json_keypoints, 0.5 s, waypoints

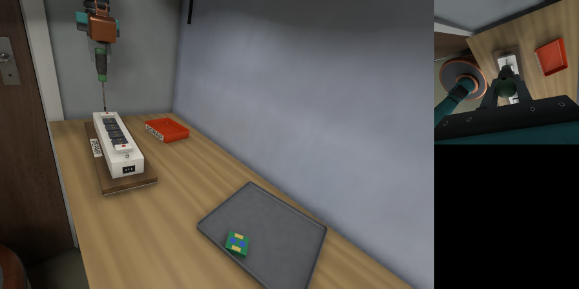R 526 362 272, 0 0 -100, 98 19 0, 33. Camera 584 -435 389, 43 78 -45, 90 -39 19
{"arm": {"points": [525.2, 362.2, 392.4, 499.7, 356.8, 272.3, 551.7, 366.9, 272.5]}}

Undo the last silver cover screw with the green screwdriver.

{"arm": {"points": [527.2, 362.2, 383.5, 516.4, 360.3, 263.6, 536.6, 363.1, 263.4]}}
